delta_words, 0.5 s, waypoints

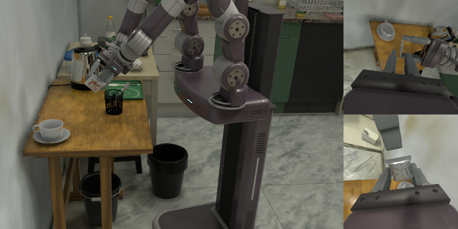R -252 504 1380, -36 46 -81, -77 -64 -3, 55. L -214 462 1335, -58 67 47, 29 -37 88, 25. Base. Camera 1512, 2 41 91, 100 -4 0

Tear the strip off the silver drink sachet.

R right 1 tipaway 0 close 1 L left 21 down 21 away 18 tipaway 0 B500500500
